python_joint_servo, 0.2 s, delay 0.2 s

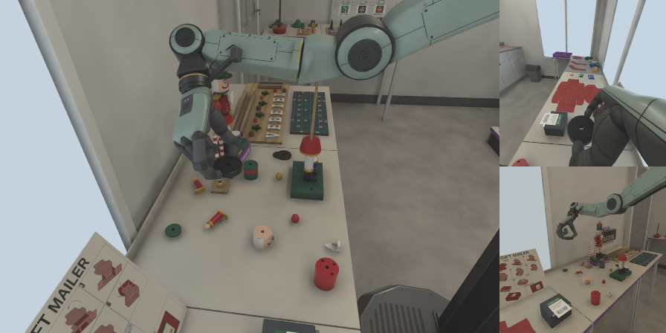R joints -2 55 41 46 -108 -56, 673 173 360, -49 10 -87, 20 98 0, 34, tips 20 20 134, 21 93 136, 8 54 76, -14 51 68. Torso joints 840. Base. Camera 514 651 739, 18 -77 -61, -98 -20 -3
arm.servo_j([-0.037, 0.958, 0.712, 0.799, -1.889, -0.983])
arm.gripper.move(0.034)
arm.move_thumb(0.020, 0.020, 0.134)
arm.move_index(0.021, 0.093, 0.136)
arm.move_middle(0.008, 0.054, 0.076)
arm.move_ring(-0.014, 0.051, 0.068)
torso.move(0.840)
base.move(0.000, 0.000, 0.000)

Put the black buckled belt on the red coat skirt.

arm.servo_j([-0.029, 0.920, 0.794, 0.815, -1.888, -0.917])
arm.gripper.move(0.019)
arm.move_thumb(0.021, 0.025, 0.134)
arm.move_index(0.021, 0.089, 0.136)
arm.move_middle(0.008, 0.053, 0.076)
